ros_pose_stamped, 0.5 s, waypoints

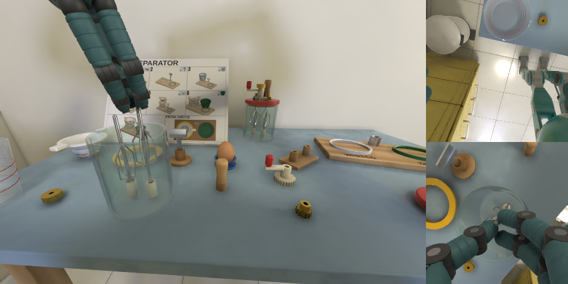R 413 78 175, 24 -15 -96, -86 -49 -14, 0, tips 0 -7 146, 12 9 147, -12 5 146. L 372 379 311, 0 0 -100, 0 -100 0, 126, tips 0 75 145, 12 -74 147, -12 -74 147. Base. Head -6 22. Camera 194 -10 197, 92 -10 -38, -11 -99 0
right_pose: {position: {x: 0.4134, y: 0.0779, z: 0.1752}, orientation: {x: 0.852, y: -0.503, z: 0.145, w: 0.005}}
right_gripper: {position: 0.0000}
right_thumb: {thumb_x: 0.0000, thumb_y: -0.0073, thumb_z: 0.1457}
right_index: {index_x: 0.0115, index_y: 0.0087, index_z: 0.1473}
right_middle: {middle_x: -0.0115, middle_y: 0.0047, middle_z: 0.1459}
left_pose: {position: {x: 0.3718, y: 0.3795, z: 0.3113}, orientation: {x: 1.000, y: 0.000, z: 0.000, w: 0.001}}
left_gripper: {position: 0.1261}
left_thumb: {thumb_x: 0.0000, thumb_y: 0.0751, thumb_z: 0.1454}
left_index: {index_x: 0.0115, index_y: -0.0740, index_z: 0.1466}
left_middle: {middle_x: -0.0115, middle_y: -0.0740, middle_z: 0.1465}
base: {forward: 0.0000, left: 0.0000, turn_left: 0.000}
head: {pan: -0.106, tilt: 0.388}

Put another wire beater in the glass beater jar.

right_pose: {position: {x: 0.4156, y: 0.0767, z: 0.1760}, orientation: {x: 0.852, y: -0.503, z: 0.145, w: 0.005}}
right_thumb: {thumb_x: 0.0000, thumb_y: -0.0054, thumb_z: 0.1455}
right_index: {index_x: 0.0115, index_y: 0.0049, index_z: 0.1460}
right_middle: {middle_x: -0.0115, middle_y: 0.0044, middle_z: 0.1459}
